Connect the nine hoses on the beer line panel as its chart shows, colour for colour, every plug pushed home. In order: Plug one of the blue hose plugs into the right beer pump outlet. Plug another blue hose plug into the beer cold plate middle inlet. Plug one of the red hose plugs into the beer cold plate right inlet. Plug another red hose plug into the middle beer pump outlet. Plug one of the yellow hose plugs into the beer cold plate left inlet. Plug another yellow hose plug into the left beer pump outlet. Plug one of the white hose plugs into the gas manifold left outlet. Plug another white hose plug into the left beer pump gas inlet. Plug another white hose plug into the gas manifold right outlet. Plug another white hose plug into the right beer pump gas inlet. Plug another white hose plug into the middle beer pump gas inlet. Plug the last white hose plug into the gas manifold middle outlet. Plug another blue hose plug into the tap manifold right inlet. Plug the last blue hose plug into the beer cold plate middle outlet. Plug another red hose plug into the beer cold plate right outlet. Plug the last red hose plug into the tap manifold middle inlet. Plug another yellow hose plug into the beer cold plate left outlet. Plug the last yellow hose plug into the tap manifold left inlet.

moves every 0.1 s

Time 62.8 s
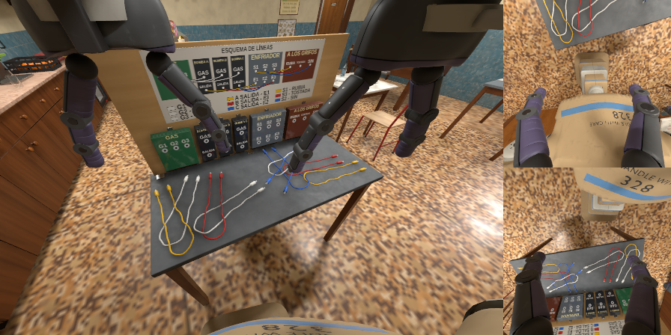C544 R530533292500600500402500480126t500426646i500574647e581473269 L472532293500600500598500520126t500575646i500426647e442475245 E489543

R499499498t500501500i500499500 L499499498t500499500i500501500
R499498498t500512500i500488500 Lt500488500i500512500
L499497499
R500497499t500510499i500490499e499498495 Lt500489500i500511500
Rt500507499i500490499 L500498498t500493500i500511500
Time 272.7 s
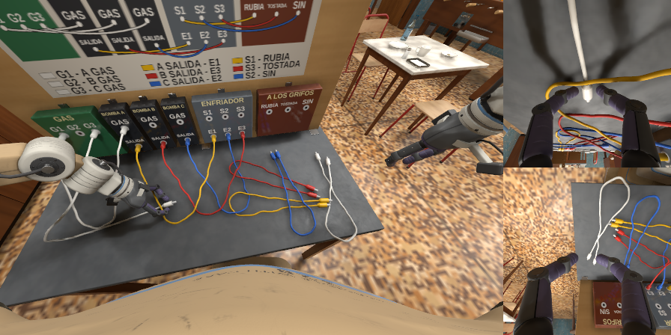C555 R591583315497598520401500483027t500478646i500522646e631510264 L424639311532594511467500594026t500522646i500479646e367545272 E500554

hold
Li500499500
L500501499
hold
Li500499501
Lt500496501i500503501
L501501499i500504501
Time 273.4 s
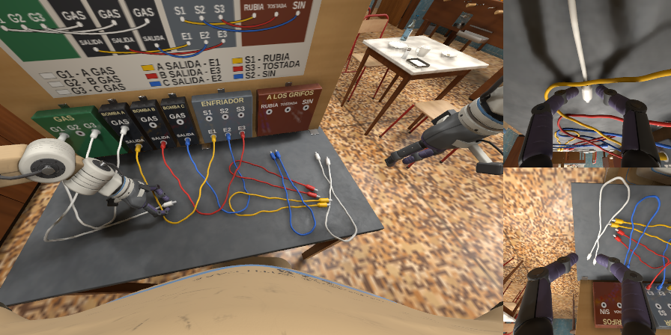C555 R591583315497598520401500483027t500478646i500522646e630510264 L424639311532594512466499594026t500522646i500479646e367545272 E500554

L502501499t500495500
Lt500494500i500505500
L501502498t500494500i500505500
L500502498t500494500i500505500
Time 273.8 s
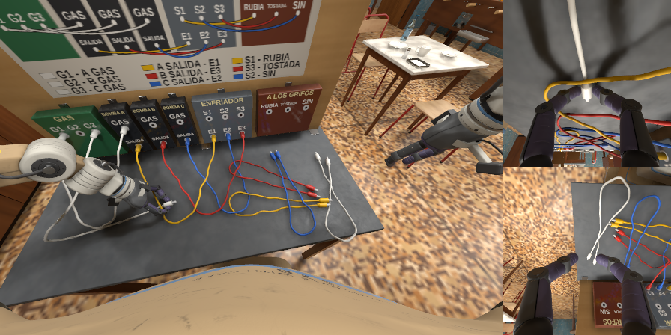C555 R591583315497598520401500483027t500478646i500522646e630510264 L425639312532594512466499594015t500516646i500484647e367545272 E500554

Lt500499500i500501500
Lt500488495i500517493
Lt500477488i500532482
Lt500470482i500541473
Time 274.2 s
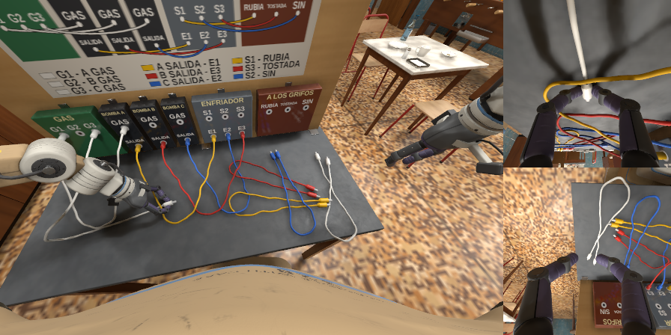C555 R591583315497598520401500483027t500478646i500522646e630510264 L425639312532594512466499594011t500514646i500486646e367545272 E500554

hold
hold
L500494497t500472484
L500484498499498500500
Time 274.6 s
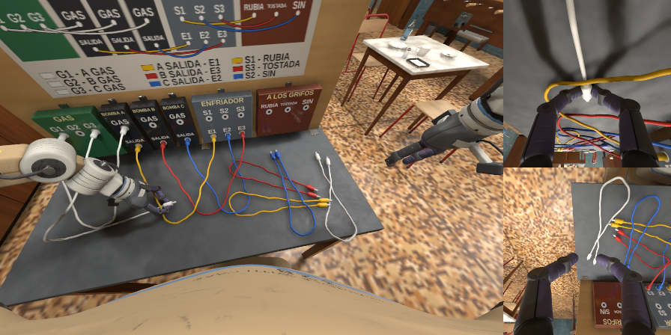C555 R591583315497598520401500483027t500478646i500522646e630510264 L425639311532594512466500594010t500512645i500486646e367545272 E500554

L500472501500496500500t500474486i500537477
L501465503500493500500t500480490i500530484e498483498
L504462510499487501500t500486494i500522490
L507461518499481501500t500483492i500526487
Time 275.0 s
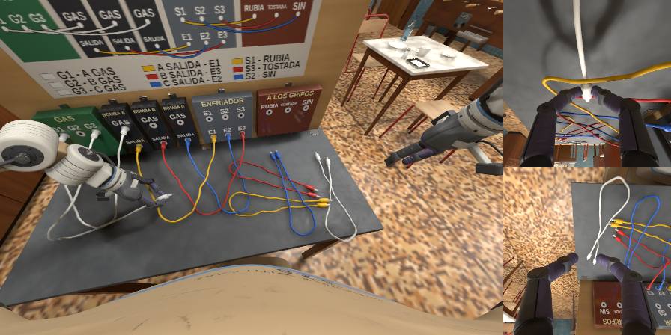C555 R591583315497598520401500483027t500478646i500522646e631510264 L426626314530594515456500590010t500513645i500486646e366539271 E500554

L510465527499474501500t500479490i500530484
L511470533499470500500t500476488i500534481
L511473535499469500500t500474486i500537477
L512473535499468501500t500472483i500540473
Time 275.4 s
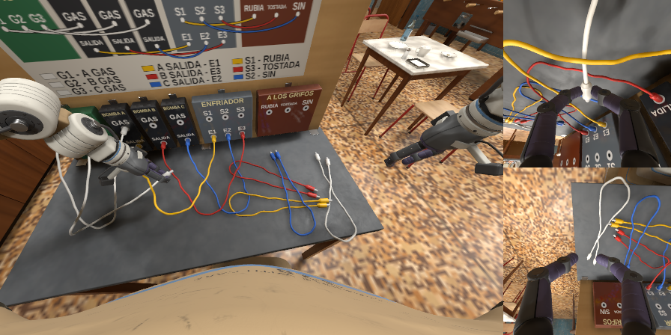C555 R591584315497598520401500483027t500478646i500522646e630510264 L429615325523594524427501568010t500513645i500486646e372533280 E500554

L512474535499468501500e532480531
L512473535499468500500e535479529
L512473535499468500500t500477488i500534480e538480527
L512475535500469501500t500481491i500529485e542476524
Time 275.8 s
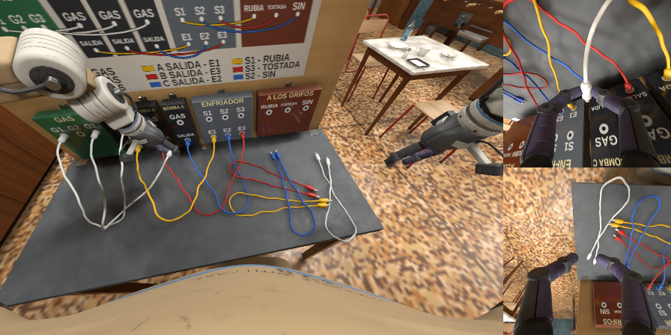C555 R591584315497598520401500483027t500478646i500522646e630510264 L434602343508595529403501523009t500512645i500486646e386524291 E500554

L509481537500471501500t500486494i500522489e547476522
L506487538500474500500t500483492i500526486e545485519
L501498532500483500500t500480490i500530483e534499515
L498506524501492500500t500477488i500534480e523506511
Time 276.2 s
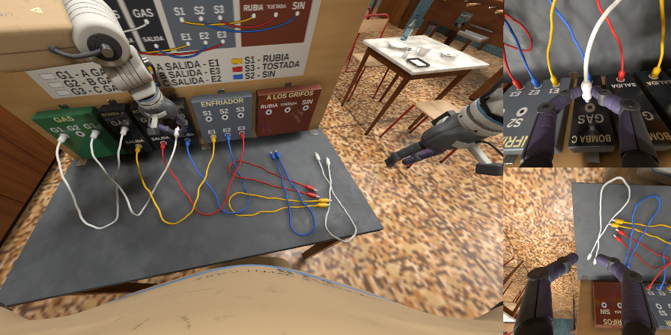C555 R591584315497598520401500483027t500478646i500522646e630510263 L436597358497596529401501487010t500513645i500486646e403518299 E500554

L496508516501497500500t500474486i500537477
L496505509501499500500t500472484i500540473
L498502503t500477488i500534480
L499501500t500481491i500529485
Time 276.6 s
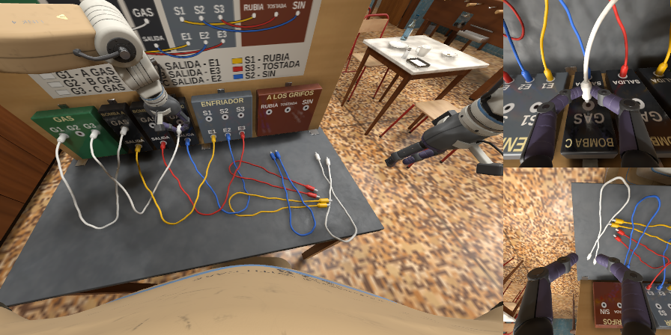C555 R591583315497598520401500483027t500478646i500522646e630510263 L436600363496595530401501484009t500512645i500486646e407519301 E500554

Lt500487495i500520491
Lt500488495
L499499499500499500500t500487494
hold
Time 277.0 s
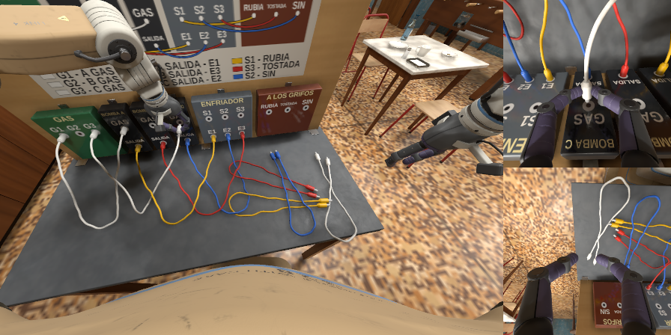C555 R591583315496598520401500483027t500478646i500522646e630510263 L436600364496595530401501483010t500513646i500486646e407520301 E500554

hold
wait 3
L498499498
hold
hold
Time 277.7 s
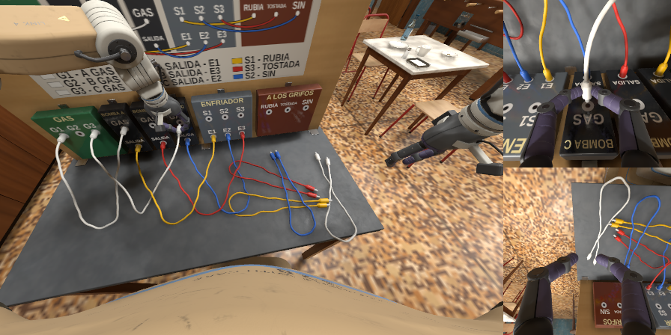C555 R591583315496598520401500483027t500478646i500522646e630510263 L435600363496595530401501483010t500513646i500486646e407520301 E500554

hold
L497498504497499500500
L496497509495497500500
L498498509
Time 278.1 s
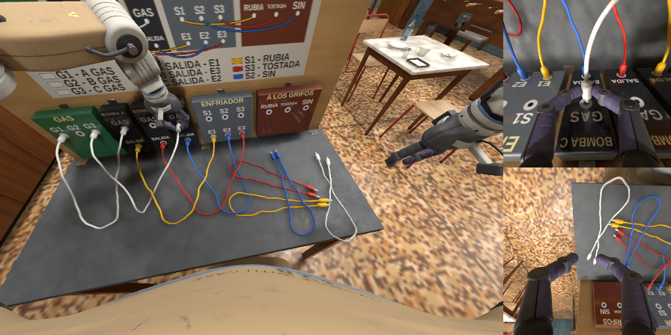C555 R591583315497598520401500483027t500478646i500522646e630510263 L435600366495597525402500481010t500513646i500486646e411520302 E500554

L499500506
L499501503
L498500502
hold
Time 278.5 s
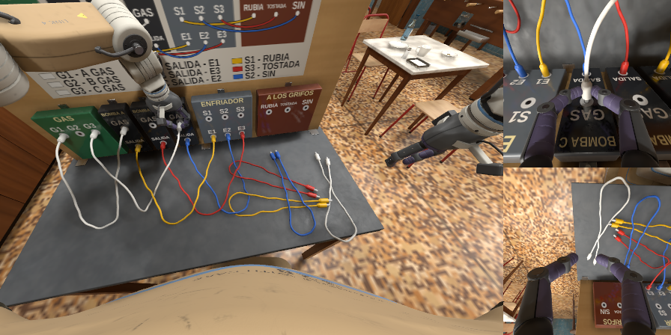C555 R591583315496598520401500483027t500478646i500522646e630510263 L434601368495597525402500481010t500513646i500486646e414521303 E500554

L498498501t500484492i500524488
Lt500481491i500528485
Lt500478489i500532482
Lt500476487i500536479
Lt500473485i500539475
Lt500472484i500540473
L498499502
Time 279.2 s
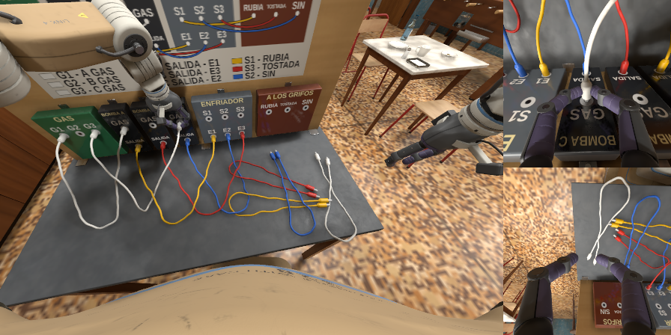C555 R591583315496598520401500483027t500478646i500522646e630510264 L434600368495597525402500481009t500512645i500486646e414521304 E500554

L498499504
L498499506
L497499506
L497498507
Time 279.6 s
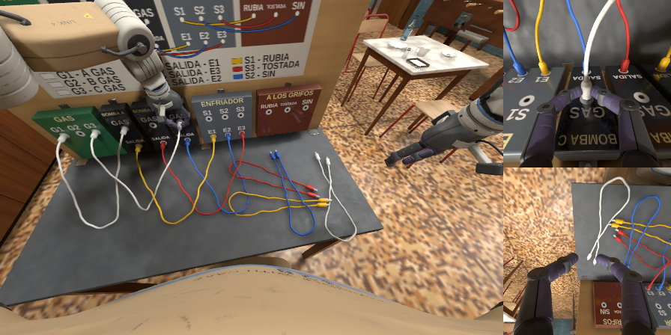C555 R591583315496598520401500483027t500478646i500522646e630510264 L434601370495597525402500481009t500512645i500487646e416522304 E500554

L497499509
L497499510
L496499511
hold
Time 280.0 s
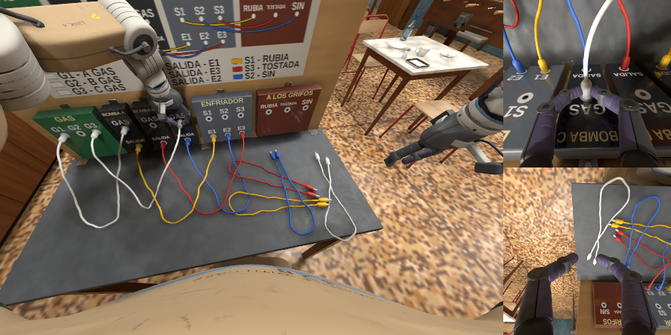C555 R590583316496598520401500483027t500478646i500522646e630510265 L434600372495597524402500481009t500512645i500487646e419523306 E500554

L497499505
hold
L497499505
hold
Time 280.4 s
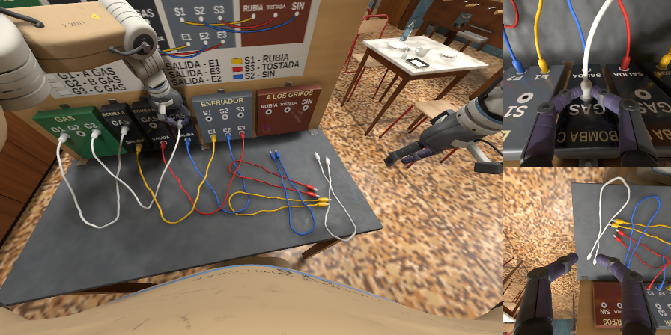C555 R590583316496598520401500483027t500478646i500522646e630510265 L434600372495597524402500481009t500512645i500486646e419523306 E500554

hold
L498500501t500480490i500530484
L498500498t500494498i500510497
L498499498t500501500i500499500
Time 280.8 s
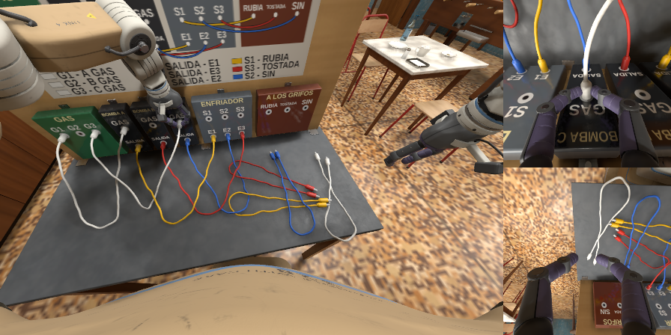C555 R590584316496598520401500483027t500478646i500522646e630510265 L434600371495597525402500481010t500513645i500486646e417522305 E500554

L499498498t500503500i500497500
L500492493t500506500i500496500
L501485487t500508500i500494500
L501480483i500495500
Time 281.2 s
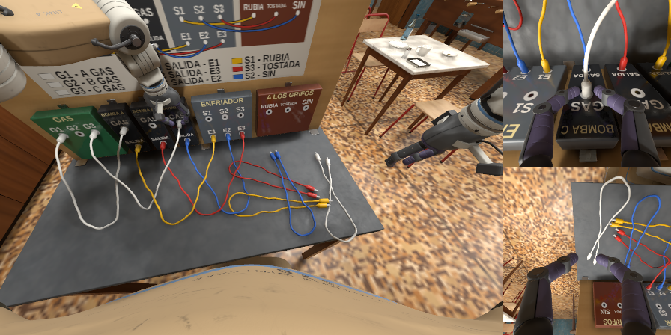C555 R591583315496598520401500483027t500478646i500522646e630510263 L434597369495597525402500481021t500519646i500481646e414520303 E500554

L501480484i500497500e494484494
L501487489e499487496
L500493494e502493498
Le503498500
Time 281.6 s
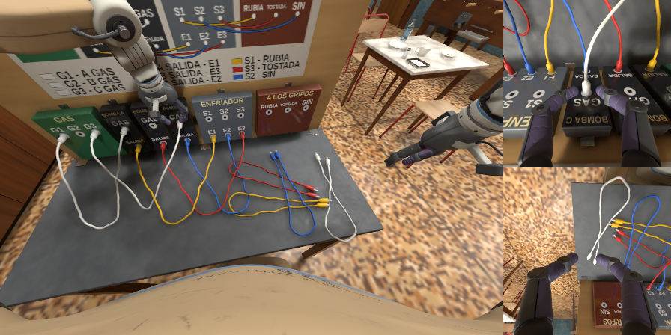C555 R591584315496598520401500483027t500478646i500522646e630510263 L435592365495597525402500481027t500522646i500479646e412514301 E500554

hold
L499499498
hold
R499499499 L498499497
R497504505501501500500 L495497490500502500500
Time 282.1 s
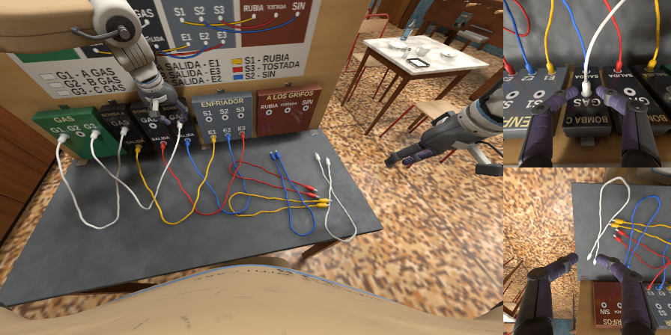C555 R591584315496598520401500483027t500478646i500522646e630510263 L435592364495597525402500481027t500522646i500479646e412514301 E500554

R495511512503503500500 L490496482500504500500
R492518520504505500500 L483495471499505500500
R490524527506506501500 L479493463499507499500e464490480
R489529531507507501500 L476492457498509499500e462486474
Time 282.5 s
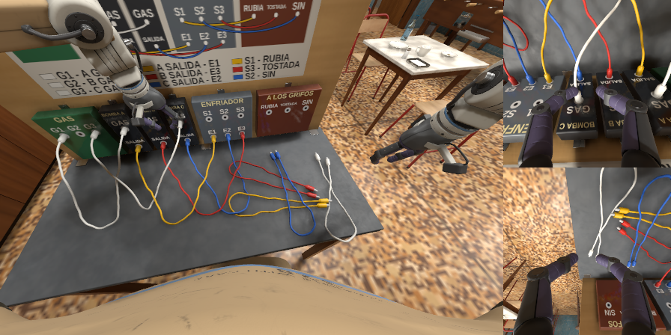C555 R588592323497597525401500489027t500478646i500522646e628512270 L429590354497597526401500488027t500522646i500479646e399511294 E500554

R489530532507507500500 L476491455498509500500
R489529533507507500500 L476491456497509500500
R489530533508507500500e485521528 L475492455497509500500
R489530533508507500500e485524526 L475492455498509500500
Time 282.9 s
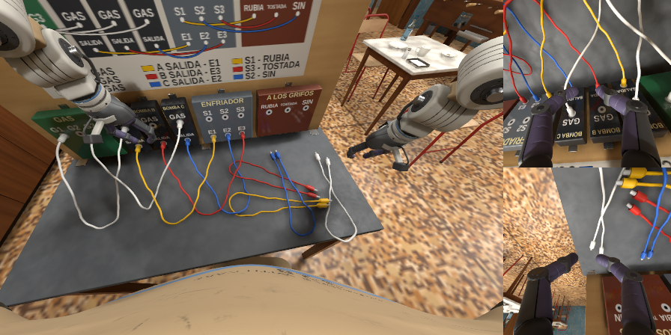C555 R584605338501594534400501500027t500478646i500522646e621519282 L419587335500597524400500502027t500522646i500479646e382508281 E500554

R489530532508507500500e482523525 L477492457498509500500e472497465
R490532532508507500500e479523525 L478492459497509500500e477497466
R492533529507506500500e480523522 L481493464497507500500e480502471
R495531521505504500500 L486495473498505500500
